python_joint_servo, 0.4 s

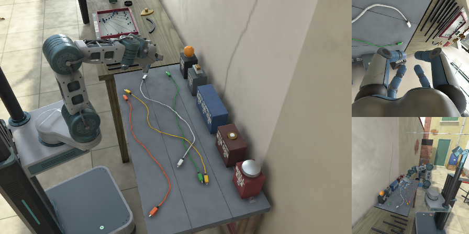R joints 56 -57 -7 122 -38 25 -20, 534 59 209, 45 56 -69, 45 52 72, 36, tips 0 -28 158, 27 0 158, 0 27 158, -28 0 158. Torso joints 516. Camera 48 -985 990, 36 60 -71, 86 -52 0
arm.servo_j([0.984, -0.999, -0.119, 2.128, -0.665, 0.445, -0.343])
arm.gripper.move(0.036)
arm.move_thumb(0.000, -0.028, 0.158)
arm.move_index(0.027, 0.000, 0.158)
arm.move_middle(0.000, 0.027, 0.158)
arm.move_ring(-0.028, 0.000, 0.158)
torso.move(0.516)

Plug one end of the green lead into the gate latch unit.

arm.servo_j([0.971, -0.930, 0.085, 1.995, -0.784, 0.419, -0.674])
arm.move_index(0.028, 0.000, 0.158)
arm.move_middle(0.000, 0.028, 0.158)
